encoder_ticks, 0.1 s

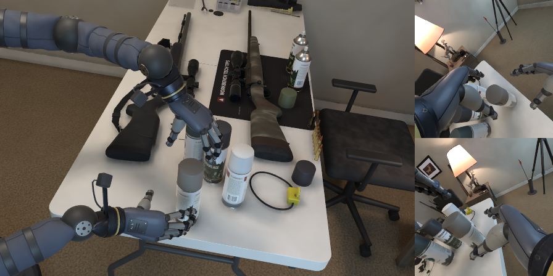R joints 45 13 -56 71 11 -24 109, 702 64 150, 31 87 -39, 94 -33 0, 96, tips 15 -12 123, 21 106 124, 4 106 125, -13 107 122, -28 104 102. L joints 80 25 -68 65 61 -67 22, 728 145 260, 0 0 -100, -97 26 0, 96, tips 15 8 124, 21 -102 125, 4 -103 125, -12 -103 122, -28 -102 104. Torso joints 680. Camera 801 -518 879, -4 76 -65, 99 14 10
2559,2191,1415,2858,2170,1779,3286,96,15,-12,123,21,106,124,4,106,125,-13,107,122,-28,104,102,2964,2338,1270,2785,2741,1283,2303,96,15,8,124,21,-102,125,4,-103,125,-12,-103,122,-28,-102,104,680

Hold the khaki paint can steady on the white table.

2545,2178,1431,2845,2149,1792,3292,96,15,-12,123,21,106,124,4,106,125,-13,107,122,-28,104,102,2961,2332,1269,2777,2736,1293,2301,96,15,9,124,21,-102,126,4,-103,125,-13,-103,122,-28,-101,103,680
